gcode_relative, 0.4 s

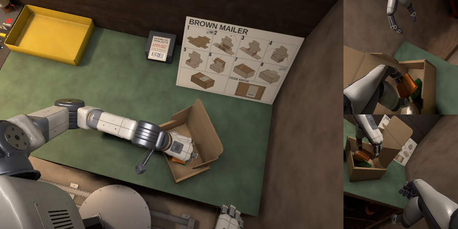R 478 -149 1002, 14 10 -98, 81 57 17, 60, tips 15 9 124, 21 84 125, 4 84 125, -13 85 122, -28 87 109. L 467 107 980, 18 16 -97, -66 75 0, 46, tips 15 -16 125, 24 -78 126, 6 -75 125, -10 -42 56, -22 -42 51. Base. Camera 357 -27 1871, 15 29 -94, 90 -43 1

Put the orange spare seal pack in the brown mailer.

T1 G91 G1 X0.0 Y0.0 Z0.0 A0.0 B0.0 C0.0 S60.2
T2 G91 G1 X8.0 Y-0.7 Z-54.2 A0.0 B0.0 C0.0 S30.7
T2 M100 (thumb) -0.9 0.4 -0.6
T2 M100 (ring) -0.2 -1.1 0.0
